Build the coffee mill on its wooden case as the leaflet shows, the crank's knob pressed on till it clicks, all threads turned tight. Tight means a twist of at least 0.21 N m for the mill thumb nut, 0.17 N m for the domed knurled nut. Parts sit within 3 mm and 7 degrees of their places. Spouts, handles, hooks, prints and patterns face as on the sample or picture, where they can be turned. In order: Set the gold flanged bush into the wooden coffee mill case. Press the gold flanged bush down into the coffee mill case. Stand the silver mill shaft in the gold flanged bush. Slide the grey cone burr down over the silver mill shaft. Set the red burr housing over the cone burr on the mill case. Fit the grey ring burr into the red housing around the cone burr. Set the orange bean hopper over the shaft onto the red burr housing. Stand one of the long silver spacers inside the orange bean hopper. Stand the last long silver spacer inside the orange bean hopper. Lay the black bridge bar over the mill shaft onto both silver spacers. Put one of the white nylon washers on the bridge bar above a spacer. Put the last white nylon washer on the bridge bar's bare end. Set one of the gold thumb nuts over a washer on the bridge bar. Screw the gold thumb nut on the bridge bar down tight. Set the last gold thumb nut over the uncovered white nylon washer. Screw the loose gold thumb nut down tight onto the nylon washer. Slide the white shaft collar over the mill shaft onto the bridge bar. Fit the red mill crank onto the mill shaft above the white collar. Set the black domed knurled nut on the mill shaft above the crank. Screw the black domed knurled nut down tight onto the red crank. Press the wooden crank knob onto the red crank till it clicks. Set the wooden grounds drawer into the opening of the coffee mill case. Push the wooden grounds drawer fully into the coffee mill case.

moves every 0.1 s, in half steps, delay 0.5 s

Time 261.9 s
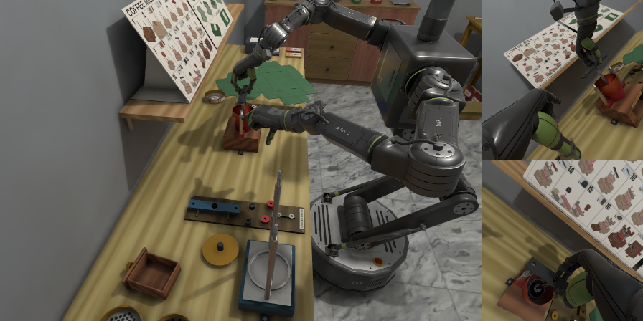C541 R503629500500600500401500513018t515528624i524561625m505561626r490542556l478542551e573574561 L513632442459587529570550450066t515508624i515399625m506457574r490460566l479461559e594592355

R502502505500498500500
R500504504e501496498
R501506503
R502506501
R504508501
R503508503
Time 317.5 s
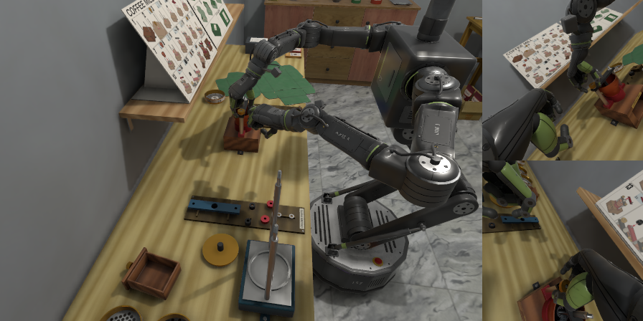C541 R502641480504600502412505454021t515522624i515572625m507544574r490540566l479539559e568595553 L514632442459586529570550449013t517473606i518434608m506456574r490460566l478461560e595600354

R554494544t500499500
R528496545
R498498540
R488500526
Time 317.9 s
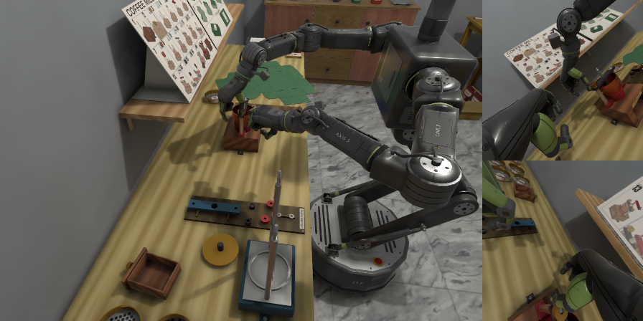C541 R494642473505600503412506454023t515520624i515572625m507544574r490540566l479539559e566595541 L513633441459586529570550450013t517473606i518434608m506456574r490460566l478461560e595600354

hold
hold
hold
hold
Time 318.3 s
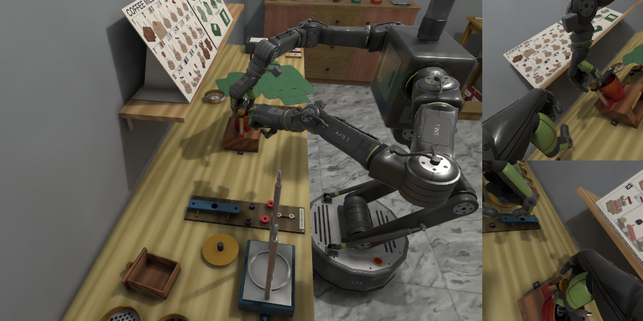C541 R503641481504600502411505454021t515522624i515572625m507544574r490540566l479539559e568596554 L513632442459586529570550449013t517473606i518434608m506456574r490460566l478461560e595600354

hold
R500496500499484502500e501496503
R499494497499468502500
R500494500500464500500
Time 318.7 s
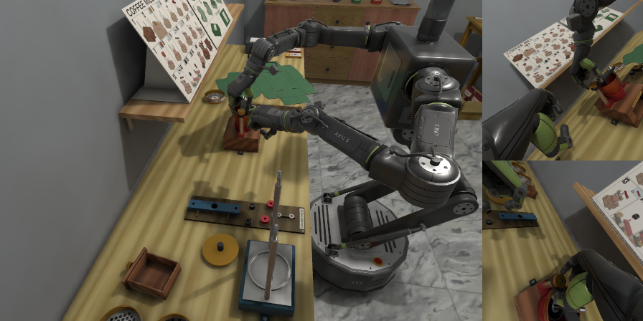C541 R501642484505600502412505453021t515521624i515572625m507544574r490540566l479539559e568596555 L513632442459587529570550449013t517473606i518434608m506456574r490460566l478461560e595600354

R503496499498464499500
R504500501498464499500
R504498501499466502500
R502496501499478502500
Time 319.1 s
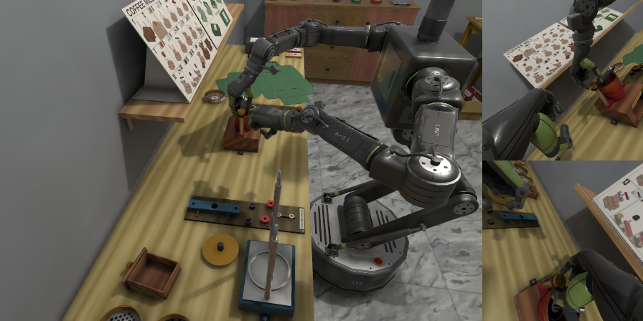C541 R501641484504600502414505449021t515521624i515572625m507544574r490540566l479539559e568596556 L513632442459586529570550449013t517473606i518434608m506456574r490460566l478461560e595600354

hold
hold
hold
hold
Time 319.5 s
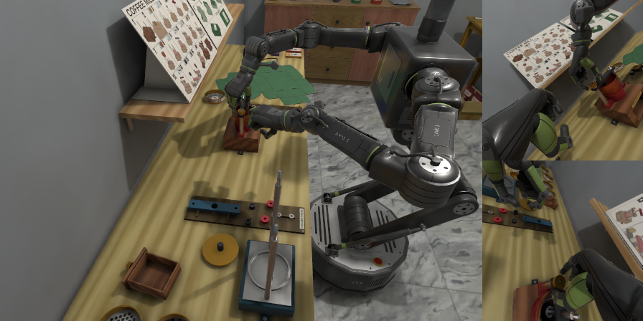C541 R501641483504600503431505428021t515521624i515572625m507544574r490540566l479539559e568598555 L513632442459586529570550449013t517473606i518434608m506456574r490460566l478461560e595600354

R503498503
hold
R503498503
hold
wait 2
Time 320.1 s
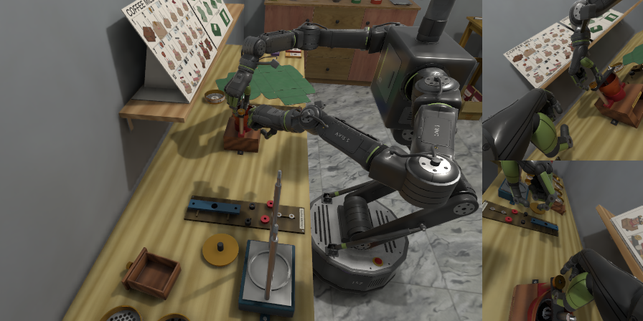C541 R501641483503600504438505421021t515521624i515572625m507544574r490540566l479539559e568599554 L513632442459586529570550449013t517473606i518434608m506456574r490460566l478461560e595600354

hold
R502500501t500504500i500496500
hold
Rt500504500i500496500
Rt500504500i500496500
Ri500496500
Rt500503500i500495500
Rt500498500i500498500
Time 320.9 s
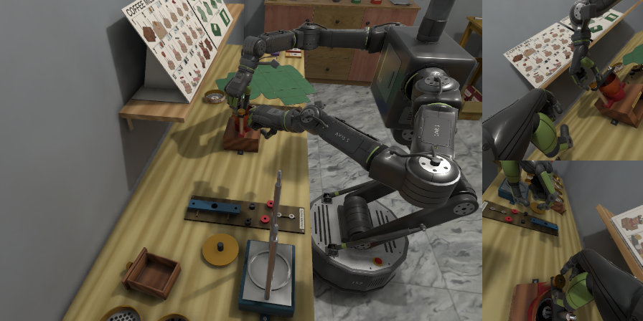C541 R501641483503600504438505422020t515522624i515571625m507544574r490540566l479539559e568599554 L513632442459586529570550449013t517473606i518434608m506456574r490460566l478461560e595600354

Rt501506498i501493498r500500499
Rt501514496i502486495m500500497r500500497l500500498
Rt502520494i503481493l501500497
R504496501m500500497r500500497
